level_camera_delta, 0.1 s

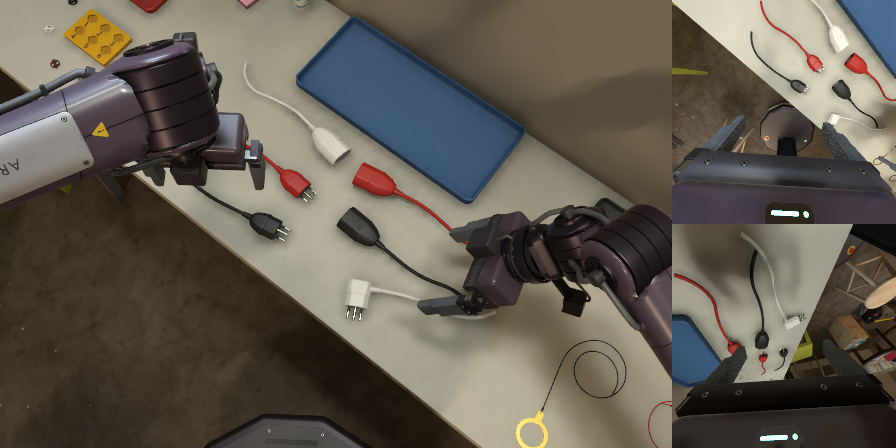R 146 838 234, -59 80 9, -43 -21 -88, 110. L -151 727 318, 0 100 0, 100 0 -4, 110. Camera 977, 0 94 33, 100 0 0

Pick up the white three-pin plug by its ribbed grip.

R450506500516464497500 L500500500500500500500
